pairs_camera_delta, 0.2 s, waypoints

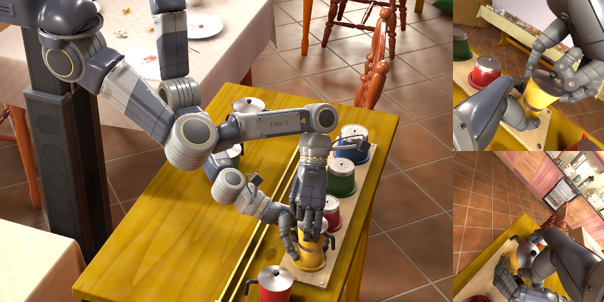R 191 164 1560, 0 81 58, -19 57 -80, 56, tips 15 11 124, 24 83 125, 6 83 125, -10 43 56, -22 42 51. L 188 223 1603, 38 85 -36, -90 25 -36, 59, tips 15 -9 125, 24 -81 126, 6 -85 126, -10 -40 63, -22 -39 57. Base. Camera 1159, 0 -81 -59

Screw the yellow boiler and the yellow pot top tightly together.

R: position x=-1 y=-1 z=-1 rotation rx=+0.4 ry=-27.6 rz=-20.3 grip=-15 thumb thumb_x=+4 thumb_y=+45 thumb_z=-14 index index_x=-3 index_y=-25 index_z=-5 middle middle_x=+0 middle_y=-23 middle_z=-6 ring ring_x=+0 ring_y=-1 ring_z=+0 little little_x=+1 little_y=+0 little_z=+0 | L: position x=+1 y=-1 z=+0 rotation rx=+0.1 ry=-0.1 rz=+0.0 grip=+9 thumb thumb_x=+0 thumb_y=+5 thumb_z=+0 index index_x=-1 index_y=-6 index_z=+0 middle middle_x=+0 middle_y=-4 middle_z=+0 ring ring_x=+0 ring_y=+0 ring_z=+2 little little_x=+1 little_y=+0 little_z=+2 | base forward=+0 left=+0 turn_left=+0.0
